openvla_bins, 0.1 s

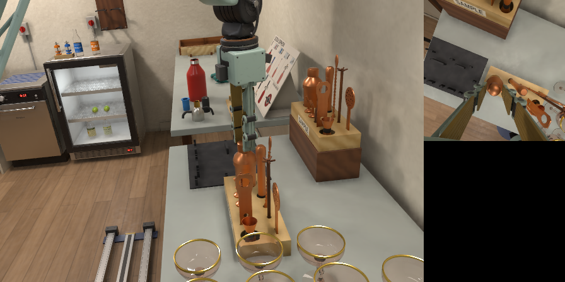R 86 -9 1006, 8 90 43, 33 38 -86, 47. Camera 613, -8 -90 -43

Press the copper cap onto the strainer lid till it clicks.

128 124 126 128 128 128 68
